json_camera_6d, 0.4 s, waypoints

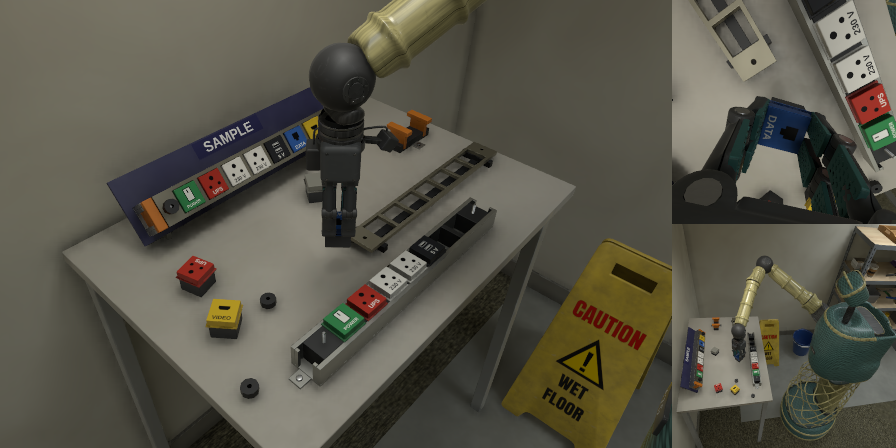R 4 -14 862, -2 77 64, 0 64 -77, 42. Base. Camera 1523, 2 -76 -65
{"arm": {"position": [0.004, -0.014, 0.862], "rotation": [1.000, 0.010, 0.015, 0.005, 0.643, -0.766], "gripper": 0.042}, "base": [0.000, 0.000, 0.000]}

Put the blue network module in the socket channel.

{"arm": {"position": [0.071, -0.023, 0.874], "rotation": [0.671, 0.485, -0.561, -0.741, 0.422, -0.522], "gripper": 0.037}, "base": [0.000, 0.000, 0.000]}
